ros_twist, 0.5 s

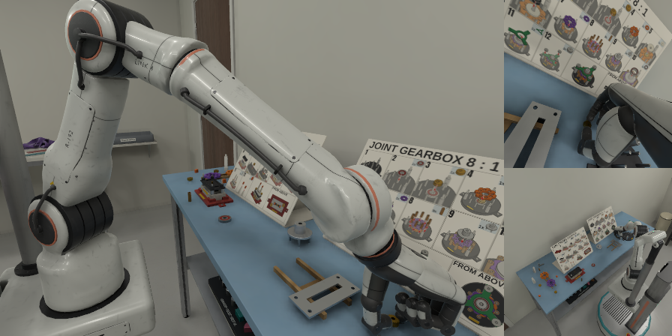R 551 -389 -4, 0 0 -100, 98 -19 0, 4, tips 24 46 153, 26 82 155, 9 61 99, -14 57 88, -30 57 80. Base. Camera 163 -618 387, 43 86 -26, 89 -45 -1

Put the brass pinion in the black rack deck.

twist: {linear: {x: 0.001, y: -0.001, z: 0.019}, angular: {x: 0.00, y: -0.01, z: 0.00}}
gripper: {position: 0.000}
thumb: {thumb_x: 0.000, thumb_y: 0.002, thumb_z: -0.001}
index: {index_x: 0.001, index_y: -0.002, index_z: 0.000}
middle: {middle_x: 0.000, middle_y: 0.003, middle_z: -0.009}
ring: {ring_x: -0.001, ring_y: 0.004, ring_z: -0.009}
little: {little_x: -0.002, little_y: 0.003, little_z: -0.007}
cmd_vel: {linear: {x: 0.000, y: 0.000}, angular: {z: 0.000}}
